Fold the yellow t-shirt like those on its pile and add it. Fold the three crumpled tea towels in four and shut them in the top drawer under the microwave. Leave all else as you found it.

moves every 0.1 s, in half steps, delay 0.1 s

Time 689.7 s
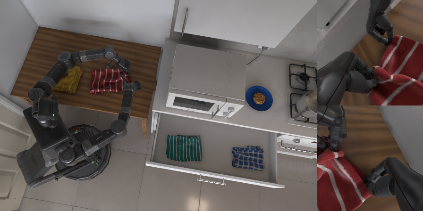C571 R461914426464593508573523565000t516545623i524549625m506546624r490543556l478542551e450854328 L447906457500600500405500530001t517463625i521446627m504449627r487453622l473451610e349863452

R493498475
R494498478
R494498481
R496498482
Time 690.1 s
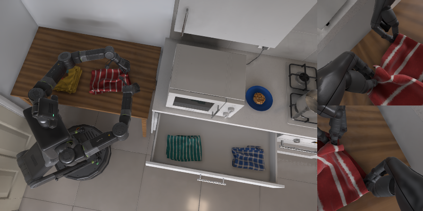C571 R460914422464593508573523565000t516545623i524549625m506546624r490543556l478542551e453853324 L447906457500600500405500530001t517463625i521446627m504449626r487453622l473451610e349863452

Rt503529484i495485493m498487492
Rt502522490i496488495m499491495r500500499
R500498497t501515494i497492497m499494497
hold
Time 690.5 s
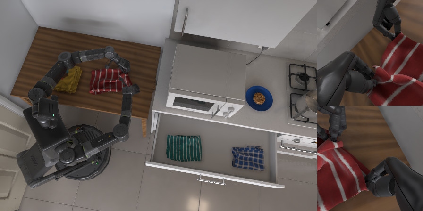C571 R459914421464593508573523565000t516546623i524550626m505545624r490543556l478542551e454853322 L447906457500600500405500530001t516463625i521446627m504449626r487453622l473451610e349863452

Rt502515494i497490496m500494497
R500496497t501515494m500494497
R503492500
R506488505
R507486510t501516493m500494496
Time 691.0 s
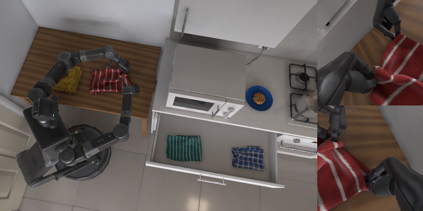C571 R459914421464593508573523565000t516546624i524550626m505545624r490543555l478542550e454853322 L447906457500600500405500530001t516463625i521446627m504449626r487453622l473451610e349863452

R507488515
R506490519t501517492i496489495m499493496
R503494522t500519492i496488495
R501498526t500519491m498493496
